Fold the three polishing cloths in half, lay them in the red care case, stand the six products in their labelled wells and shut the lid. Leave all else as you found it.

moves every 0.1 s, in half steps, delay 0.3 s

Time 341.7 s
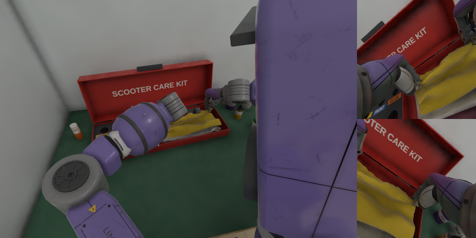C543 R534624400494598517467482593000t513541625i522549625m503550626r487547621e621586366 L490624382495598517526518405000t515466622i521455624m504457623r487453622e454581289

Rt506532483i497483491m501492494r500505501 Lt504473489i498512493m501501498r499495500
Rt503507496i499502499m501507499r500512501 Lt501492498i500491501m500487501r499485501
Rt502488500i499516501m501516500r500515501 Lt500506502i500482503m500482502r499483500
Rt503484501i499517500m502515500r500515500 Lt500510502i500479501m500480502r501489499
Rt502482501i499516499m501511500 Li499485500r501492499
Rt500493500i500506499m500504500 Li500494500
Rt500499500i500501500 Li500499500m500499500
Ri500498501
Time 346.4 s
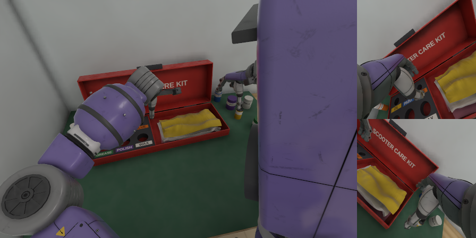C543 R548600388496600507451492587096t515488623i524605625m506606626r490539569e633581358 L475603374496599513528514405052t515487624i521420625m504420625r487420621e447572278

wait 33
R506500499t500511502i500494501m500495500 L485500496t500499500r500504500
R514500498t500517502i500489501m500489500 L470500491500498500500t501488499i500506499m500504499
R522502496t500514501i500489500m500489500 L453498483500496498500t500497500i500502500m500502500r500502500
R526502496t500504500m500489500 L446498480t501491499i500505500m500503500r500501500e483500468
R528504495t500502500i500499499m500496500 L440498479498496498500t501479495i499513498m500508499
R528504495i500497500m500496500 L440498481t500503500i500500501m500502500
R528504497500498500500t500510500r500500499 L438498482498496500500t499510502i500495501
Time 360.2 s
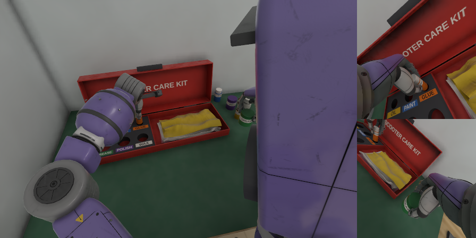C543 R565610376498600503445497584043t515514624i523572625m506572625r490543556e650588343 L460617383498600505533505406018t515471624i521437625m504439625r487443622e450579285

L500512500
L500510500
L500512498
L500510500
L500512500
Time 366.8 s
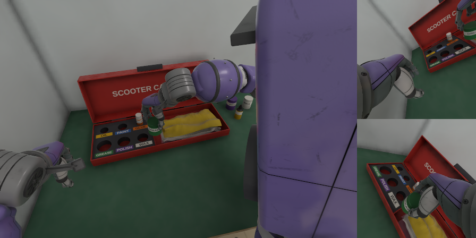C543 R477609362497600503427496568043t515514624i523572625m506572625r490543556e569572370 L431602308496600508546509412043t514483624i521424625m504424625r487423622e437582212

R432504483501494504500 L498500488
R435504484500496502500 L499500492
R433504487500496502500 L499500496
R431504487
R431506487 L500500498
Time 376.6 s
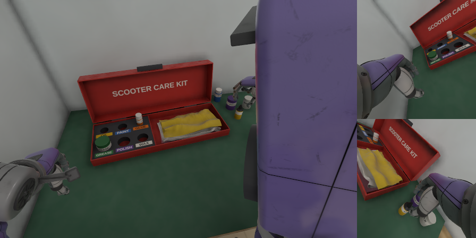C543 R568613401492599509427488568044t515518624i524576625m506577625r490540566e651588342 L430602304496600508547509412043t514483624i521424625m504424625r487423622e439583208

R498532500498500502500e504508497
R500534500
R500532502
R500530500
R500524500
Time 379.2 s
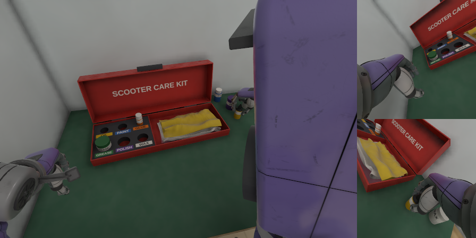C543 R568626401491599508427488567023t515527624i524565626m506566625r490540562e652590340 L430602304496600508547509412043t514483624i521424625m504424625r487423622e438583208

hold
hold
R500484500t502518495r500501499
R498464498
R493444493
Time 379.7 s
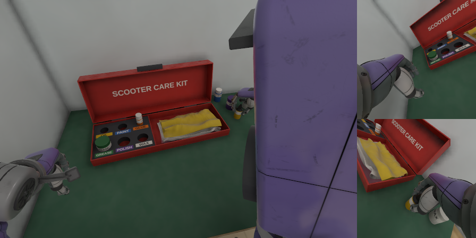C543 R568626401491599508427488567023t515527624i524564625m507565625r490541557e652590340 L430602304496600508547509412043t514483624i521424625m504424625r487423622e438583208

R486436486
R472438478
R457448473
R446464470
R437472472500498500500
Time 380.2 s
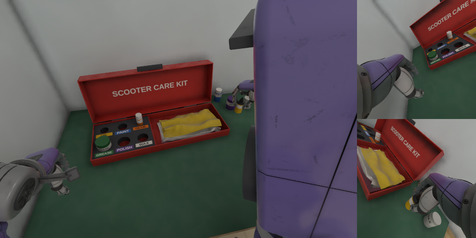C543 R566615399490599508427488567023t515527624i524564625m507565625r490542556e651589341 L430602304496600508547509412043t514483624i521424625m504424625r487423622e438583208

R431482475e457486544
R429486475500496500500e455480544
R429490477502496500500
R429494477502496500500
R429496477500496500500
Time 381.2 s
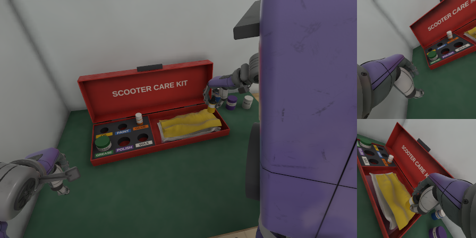C543 R532605385491599508424488564023t515527624i524564625m507565625r490542556e628584362 L430602304496600508547509412043t514483624i521424625m504424625r487423622e439582208

R428498479500496500500
R426498480
R428498479500496500500
R428498479500496500500
R428498481500496500500
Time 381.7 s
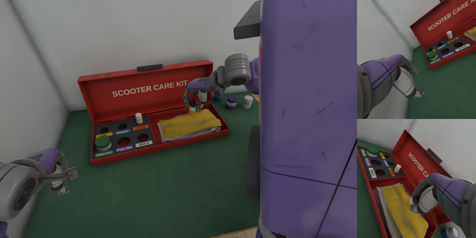C543 R513604380491599507422489561023t516527625i524564625m507565625r490543556e610582370 L430602304496600508547509412043t514483624i521424625m504424625r487423622e439582208

R428498483500496500500
R426500484500496500500
R428500483500496500500
R426500484
R427500486500496500500
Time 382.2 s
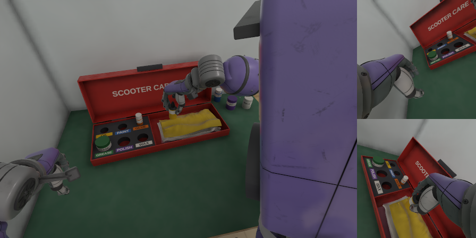C543 R494604375492599507420489559023t516527625i524564625m507565625r490543556e590581373 L430602304496600508547509412043t514483624i521424625m504424625r487423622e439582208

R427500488
R427502490500496500500e446448480 Le502500500
R426502492500496500500
R426498496500496502500
R424504494
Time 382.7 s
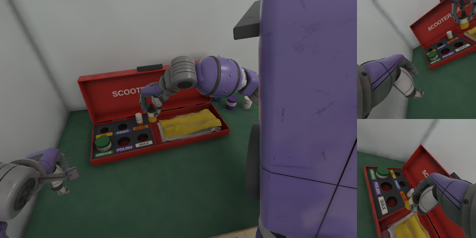C543 R474604371492600506418490556023t516527625i524564625m507565625r490543556e571579371 L430602304496600508547509412043t514483624i521424625m504424625r487423622e439582208

R424504496500496502500
R427504498
R427506500500496500500
R426510504500496500500
R426512506500496502500
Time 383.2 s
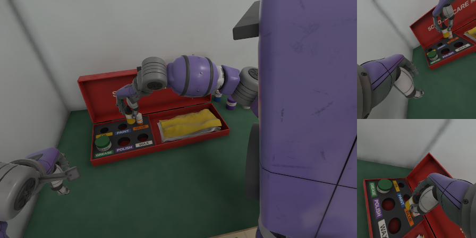C543 R454605370492600505416491553023t516527625i524564625m507565625r490543556e555573365 L430602304496600508547509412043t514483624i521424625m504424625r487423622e439582208

R428518508498496502500
R433524509498496502500
R443534509
R453540508
R470538505
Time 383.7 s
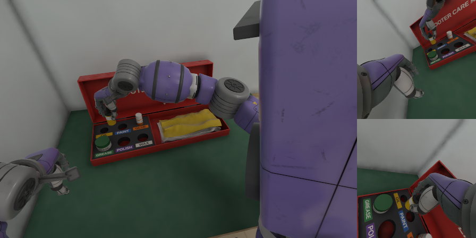C543 R435609371492600503414492550023t516527625i524564625m507565625r490543556e536575353 L430602304496600508547509412043t514483624i521424625m504424625r487423622e439582208

R482530503
hold
R498504500
R500500500
hold
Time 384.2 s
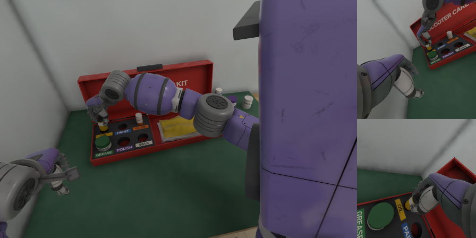C543 R426618373492600503414491549023t516527625i524564625m507565625r490543556e524580340 L430602304496600508547509412043t514483624i521424625m504424625r487423622e439582208

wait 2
R500500500
R498504500
R496508501
R498510500t501519495m499493498
R500510498
R500512500
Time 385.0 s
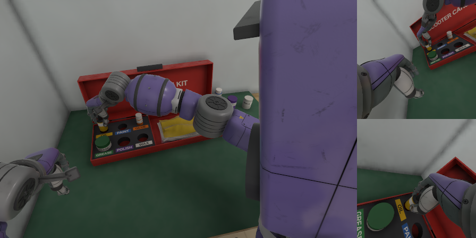C543 R426618373491600504414491550023t516527625i524564625m507565625r490543556e523581339 L430602304496600508547509412043t514483624i521424625m504424625r487423622e439582208

R500512500
R500512500
R500512500
R500512500
R500510500
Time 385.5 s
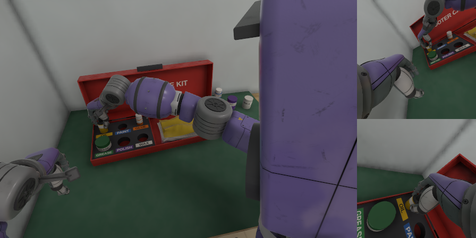C543 R426621373491600503414491550023t516527625i524564625m506565625r490543556e523582339 L430602304496600508547509412043t514483624i521424625m504424625r487423622e439582208

R500510500
R500512500
R500512500
R500510500
R500506502
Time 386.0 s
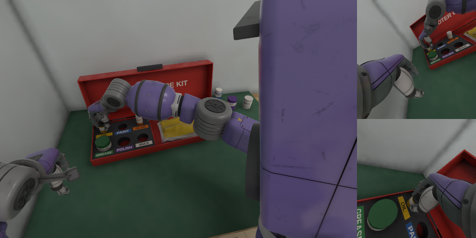C543 R426624373491600504414491550023t516527625i524564625m506565625r490543556e524584340 L430602304496600508547509412043t514483624i521424625m504424625r487423622e439582208

R500506502500500498500
hold
R500500500500500500500
hold
hold
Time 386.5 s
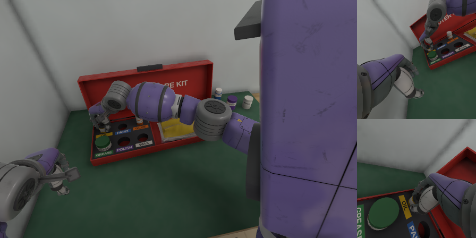C543 R426626372491600504414491549023t516527625i525565625m506565625r490543556e523585340 L430601304496600508547509412043t514483624i521424625m504424625r487423622e439582208

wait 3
Rt500511497i498494498m500495498
Rt500502500i500499500m500499500
Rt500499500i500501500m500501500
Rt500499500i500501500m500502500
Rt500499500i500502500m500502500
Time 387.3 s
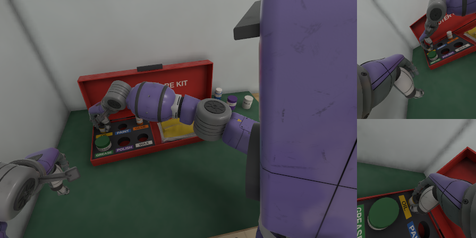C543 R426625373491600504414491549023t516527625i524565625m506565625r490543556e524585340 L430602304496600508547509412043t514483624i521424625m504424625r487423622e439582208

Rt500498500i500502500m500503500
Rt500493500i500507500m500507500r500499503
Rt500495500r500499505
Rr500499505
Ri499501500r500499505
Rt499500500m501500500r500499505
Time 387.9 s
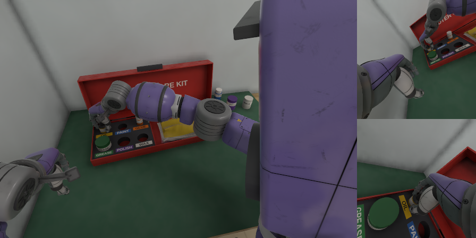C543 R426626373491600504414491549033t516523625i524570626m506570626r490543556e523585340 L430602304496600508547509412043t514483624i521424625m504424625r487423622e439582208

Rr500499504
hold
hold
R500482500
R502462500
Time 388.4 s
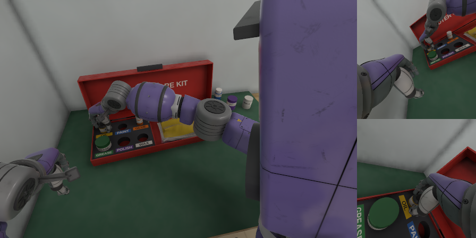C543 R426626373491600503414491549039t515520625i524574626m507574626r490541565e524585340 L430602304496600508547509412043t514483624i521424625m504424625r487423622e439582208

R504440497
R508430497t500499500i500502500m500502500
R525436492t500493500i500507500m500507500
R545452489500504498500t500491500i500509500m500509500
R563466492500508498500i500507500
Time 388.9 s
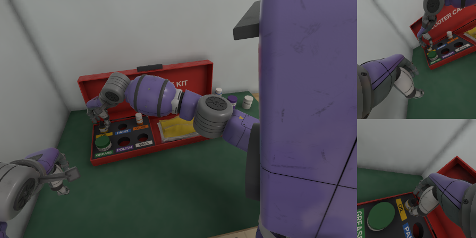C543 R426616372491600504414491549039t515520625i523574626m507574626r490541565e523581340 L430602304496600508547509412043t514483624i521424625m504424625r487423622e439582208

R573478490500508498500
R580488493500508498500
R581492497500510498500
R581494501500512498500
R582496503500510498500
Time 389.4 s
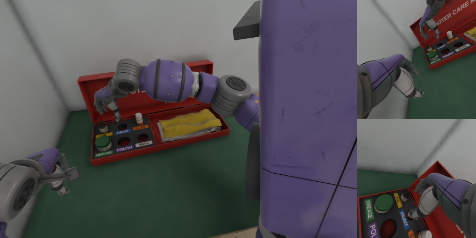C543 R440606370492600505416491553057t515511625i524583626m507583626r490541565e537574353 L430602304496600508547509412043t514483624i521424625m504424625r487423622e439582208

R580498503498510498500
R580498505498510498500
R578498507500510498500
R579498509500510498500
R579498511498510498500
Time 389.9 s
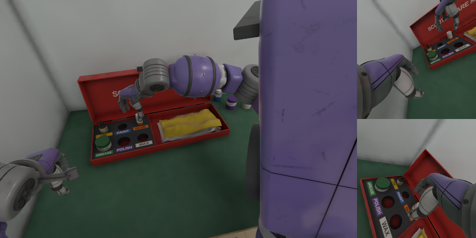C543 R461605370493600505421491561058t515511625i524583626m507583626r490541565e556572365 L430602304496600508547509412043t514483624i521424625m504424625r487423622e439582208

R579498511498510498500
R579498513498510498500
R578498518498510498500
R577500522498510498500
R573500524499510496500
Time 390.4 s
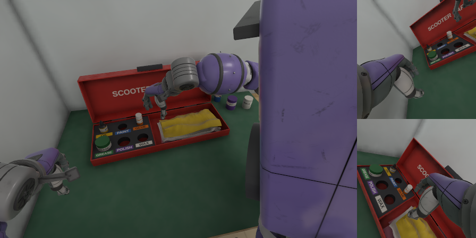C543 R482604372494600505427492568058t515511625i524583626m507583626r490541565e574571370 L430602304496600508547509412043t514483624i521424625m504424625r487423622e439582208

R573500526499512496500
R574500528500512498500
R574500530498510500500
R574502530498510500500
R574502528500510498500
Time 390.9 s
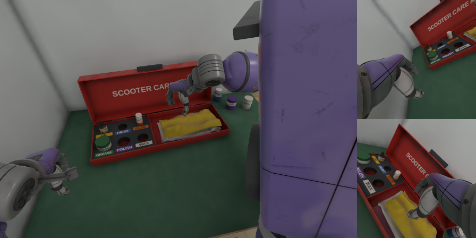C543 R502604378496600505434494575058t515511625i524583626m507583626r490541565e592573372 L430602304496600508547509412043t514483624i521424625m504424625r487423622e439582208

R572502529500510498500e566506485
R574500530500510498500
R574502530498512498500
R572504529498512498500
R572502531500512500500
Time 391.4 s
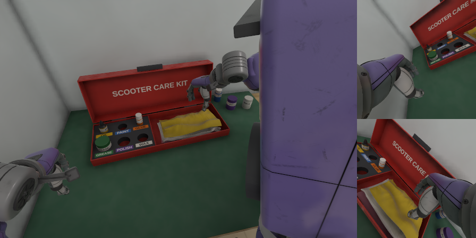C543 R521604386496600505441494581058t515511625i524583626m507583626r490541565e609576369 L430601304496600508547509412043t514483624i521424625m504424625r487423622e439582208

R572502531500512500500
R574502532500512498500
R570504533500512498500
R569506537500512500500
R560506547500512500500
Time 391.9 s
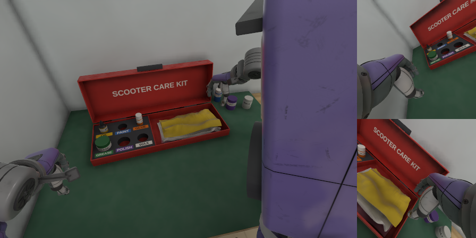C543 R540605394497600504450495587058t515511625i524583626m507583626r490541565e625579363 L430602304496600508547509412043t514483624i521424625m504424625r487423622e439581208

R552508558500514500500
R545512566500514498500
R539516566500512498500
R531526556502508500500
R528538546
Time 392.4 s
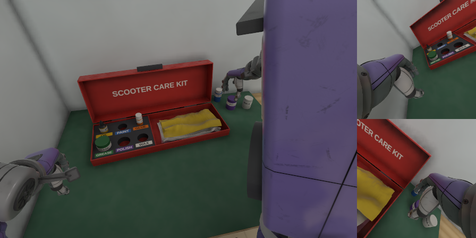C543 R556607406498600504461495592058t515511625i524583626m507583626r490541565e635582357 L430602304496600508547509412043t514483624i521424625m504424625r487423622e439581207

R519538529
R511532516500500500500
R503520506
hold
hold
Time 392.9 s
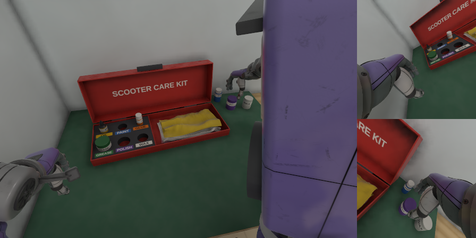C543 R564614418498600505465495594058t515511625i524583626m507583626r490541565e637585356 L430602304496600508547509412043t514483624i521424625m504424625r487423622e439581208

hold
R500506500
R500514500
R500522500
R500526500
R500528500
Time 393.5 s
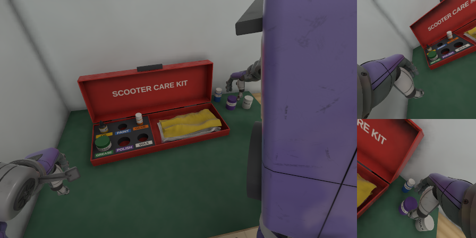C543 R564617419498600505465495594058t515511625i524583626m507583626r490541565e637585356 L430602304496600508547509412043t514483624i521424625m504424625r487423622e439581208

R500528500
R498522500
R498516500
hold
hold
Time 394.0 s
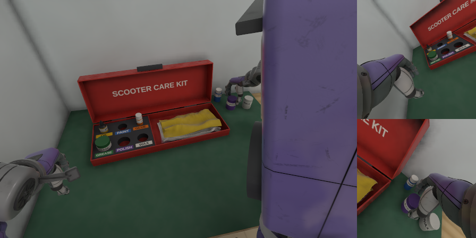C543 R564622419498600504465495594058t515511625i524583626m507583626r490541565e638586355 L430602304496600508547509412043t514483624i521424625m504424625r487423622e439581208

hold
Rt500505500i500495500m500495500
hold
Ri500495500m500495500
Rt500504500i500495500m500494500
Rt500504500i500495500m500494500
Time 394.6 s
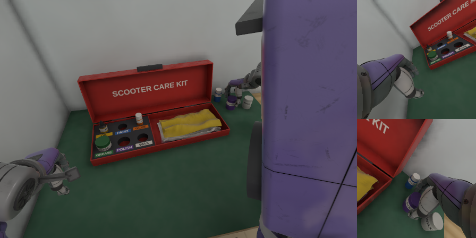C543 R564625419498600504465495594056t515512625i524582626m507582626r490541565e638587355 L430602304496600508547509412043t514483624i521424625m504424625r487423622e439581208

Rt500505500i500494500m500494500
Rt500500499i500494500m500494500
Rt500502499i500499499m500499499
Rt501509498i500498499m500497498
Rt501517497i499496499m499495498r500500497
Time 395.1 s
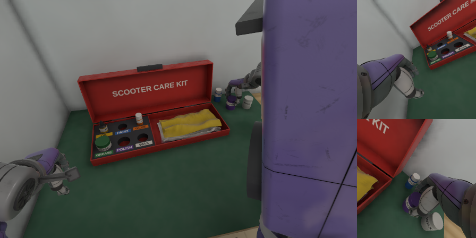C543 R564625419498600504465495594041t515517625i524574626m507573626r490541565e638587355 L430602304496600508547509412043t514483624i521424625m504424625r487423622e439581208

Rt501520497i499492499m499492498
Ri499491499m500491498r500500497
Rt501517497i499490498r500500497
hold
Ri499491498r500500497
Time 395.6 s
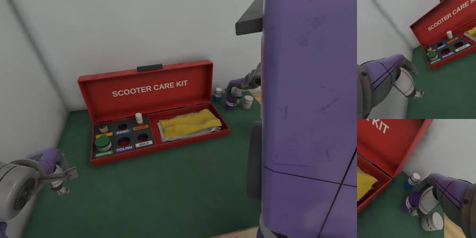C543 R564625419498600504465495594039t515519624i523573625m506572625r490541563e638587355 L430602304496600508547509412043t514483624i521424625m504424625r487423622e439581208

hold
Rr500501497
hold
hold
R500484500m499491497r500501499
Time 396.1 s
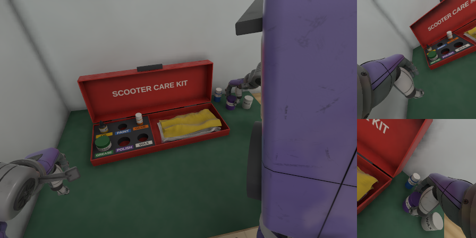C543 R564625419498600504465495594038t515519624i524572625m507572626r490541559e638587355 L430602304496600508547509412043t514483624i521424625m504424625r487423622e439581208

R498464498
R490446491
R483438481
R472442466
R466456455
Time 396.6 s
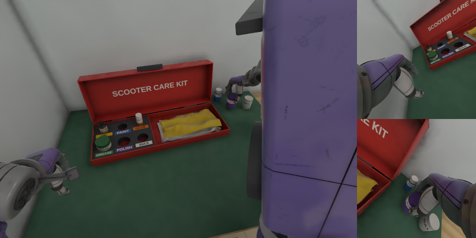C543 R564622419498600504465495594038t515519624i524572625m506572625r490542556e638586356 L430602304496600508547509412043t514483624i521424625m504424625r487423622e439581208

R464470443502496500500
R469480436502492500500
R469486432500490500500
R467490435498488500500
R458492442498488500500
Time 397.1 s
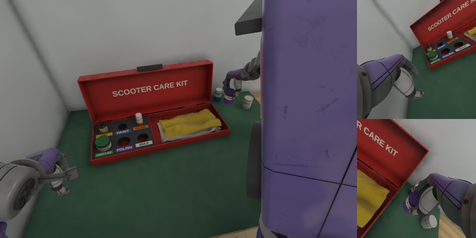C543 R556609407498600506463494593038t515519624i524572625m506572625r490543556e634584358 L430602304496600508547509412043t514483624i521424625m504424625r487423622e439581208

R447494450500488500500
R437496460500488500500
R432496467500490500500
R430496471500492500500t500517496r500501499
R430498471498492500500
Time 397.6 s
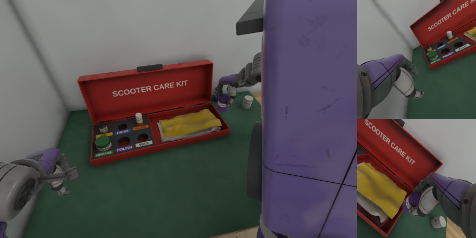C543 R544606392498600506454494589038t515519624i524572625m506572625r490543556e630583361 L430602304496600508547509412043t514483624i521424625m504424625r487423622e439581208

R430498471498492502500
R430498471500492502500
R430498471500494500500
R430498471500494500500
R430498471500494500500e444442503 Le502500500
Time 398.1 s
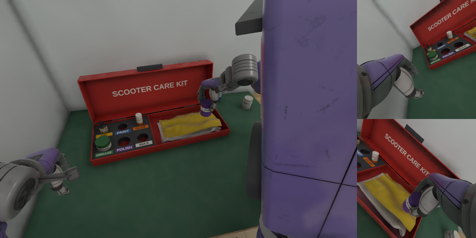C543 R526606384497600505447494585038t514519624i524572625m506572625r490543555e615581368 L430602304496600508547509412043t514483624i521424625m504424625r487423622e439581208

R430498471500494500500e443438499
R433494473502494502500
R430500471500494502500
R428500471500494502500
R430500471500494500500
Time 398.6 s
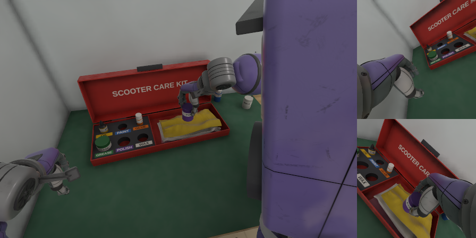C543 R508605376497600505443495582038t514519624i524572625m506572625r490544555e598573371 L430602304496600508547509412043t514483624i521424625m504424625r487423622e439581208

R429500473500494500500
R429500473500494500500
R429502475500492502500
R429504475500492502500
R429504477500494500500
